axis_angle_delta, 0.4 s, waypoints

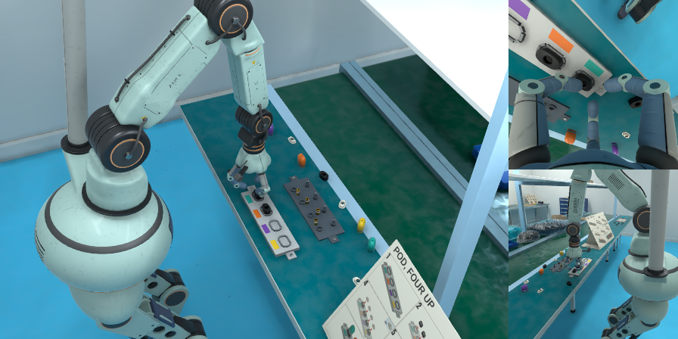R 329 44 39, 0 -1 -100, -19 98 -1, 36, tips 0 -26 132, 22 13 133, -22 13 133. Base. Camera -189 -1161 1348, 29 67 -69, 92 -39 1

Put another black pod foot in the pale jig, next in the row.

position: -1.7 10.3 -0.7; rotation: 0.01 0.01 -1.00 26.5; gripper: 3.6; thumb: 0.0 0.0 0.0; index: 0.0 0.0 0.0; middle: 0.0 0.0 0.0
base: 0.0 0.0 0.0
